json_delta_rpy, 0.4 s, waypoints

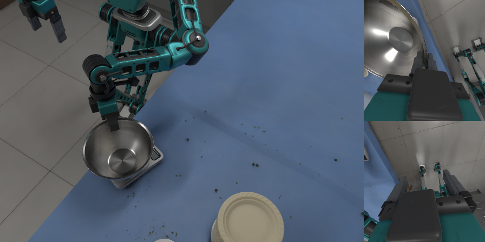R 448 29 1015, 0 0 -100, 0 -100 0, 94. L 542 316 857, 9 11 -99, -63 -76 -14, 15. Camera 901 769 1657, -49 -29 -82, -52 85 1

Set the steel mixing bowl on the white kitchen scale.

{"right": {"position": {"x": -0.1, "y": 0.0, "z": 0.2}}, "left": {"position": {"x": 0.0, "y": 0.0, "z": -5.6}, "rotation": {"roll": 0.2, "pitch": -0.3, "yaw": 0.0}, "grip": 0.00}}
